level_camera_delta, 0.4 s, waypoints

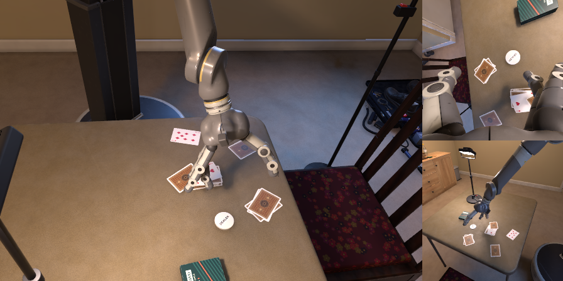R 128 641 524, 36 85 -38, -92 39 -1, 139, tips 0 -82 176, 30 124 158, 0 80 178, -30 125 157. Camera 1479, 7 71 70, 100 -9 0

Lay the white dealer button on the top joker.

R493507486495486514483t500509500i500500499m500488500r500500499
